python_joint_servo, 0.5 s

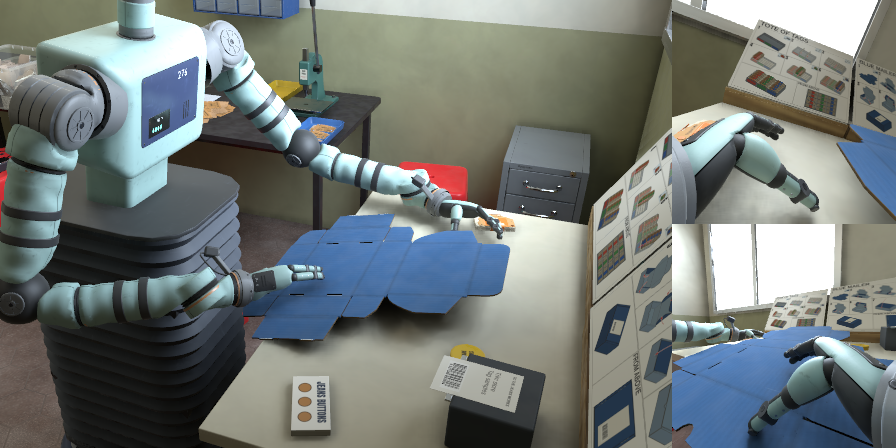R joints -3 24 -24 114 80 -28 -1, 382 -55 796, 12 84 -53, 91 12 40, 81, tips 14 -11 103, 18 89 104, 3 90 105. L joints 35 22 -4 59 106 -28 -4, 675 222 804, 43 -83 -37, -90 -39 -17, 81, tips 13 10 103, 18 -89 104, 3 -90 105. Torso joints 221. Base. Camera 802 -1000 1462, -30 83 -47, 94 35 2
right.servo_j([-0.055, 0.422, -0.411, 1.996, 1.389, -0.483, -0.010])
right.gripper.move(0.081)
right.move_thumb(0.014, -0.011, 0.103)
right.move_index(0.018, 0.089, 0.104)
right.move_middle(0.003, 0.090, 0.105)
left.servo_j([0.612, 0.391, -0.068, 1.025, 1.857, -0.492, -0.062])
left.gripper.move(0.081)
left.move_thumb(0.013, 0.010, 0.103)
left.move_index(0.018, -0.089, 0.104)
left.move_middle(0.003, -0.090, 0.105)
torso.move(0.221)
base.move(0.000, 0.000, 0.000)

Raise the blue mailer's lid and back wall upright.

right.servo_j([-0.052, 0.427, -0.417, 1.983, 1.409, -0.472, -0.034])
right.move_thumb(0.012, -0.010, 0.103)
left.servo_j([0.612, 0.367, -0.039, 1.006, 1.880, -0.488, -0.098])
left.move_thumb(0.013, 0.011, 0.103)
